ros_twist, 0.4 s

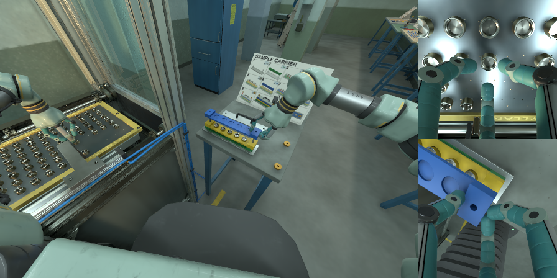R 542 -143 120, 9 26 -96, -51 -82 -27, 20, tips 0 -39 152, 7 4 140, -6 4 139. L 444 693 79, 0 -1 -100, 100 3 0, 32, tips 0 24 147, 20 -12 146, -21 -12 147. Base. Head 8 47. Camera 105 13 534, 67 9 -74, 14 -99 0

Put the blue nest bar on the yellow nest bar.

right_twist: {linear: {x: 0.004, y: -0.002, z: -0.010}, angular: {x: 0.00, y: 0.00, z: 0.00}}
right_gripper: {position: 0.006}
right_thumb: {thumb_x: 0.000, thumb_y: 0.000, thumb_z: 0.000}
right_index: {index_x: 0.000, index_y: 0.000, index_z: 0.000}
right_middle: {middle_x: 0.000, middle_y: 0.000, middle_z: 0.000}
left_twist: {linear: {x: 0.000, y: 0.000, z: 0.000}, angular: {x: 0.00, y: 0.00, z: 0.00}}
left_gripper: {position: 0.032}
left_thumb: {thumb_x: 0.000, thumb_y: 0.000, thumb_z: 0.000}
left_index: {index_x: 0.000, index_y: 0.000, index_z: 0.000}
left_middle: {middle_x: 0.000, middle_y: 0.000, middle_z: 0.000}
cmd_vel: {linear: {x: 0.000, y: 0.000}, angular: {z: 0.000}}
head: {pan: 0.00, tilt: 0.00}
